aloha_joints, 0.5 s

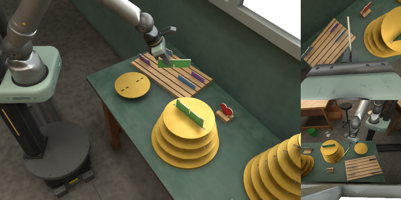R joints -2 30 -5 98 7 24 -7, 674 -23 246, 47 -1 -88, -2 -100 0, 4. Torso joints 494. Base. Camera 563 -940 1054, 2 65 -76, 100 -3 0
[-0.027, 0.523, -0.088, 1.713, 0.125, 0.418, -0.118, 0.04, 0.494, 0.000, 0.000, 0.000]

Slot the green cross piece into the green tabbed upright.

[0.408, 0.590, 0.173, 1.472, 0.253, 0.683, -0.731, 0.00, 0.493, 0.000, 0.000, 0.000]
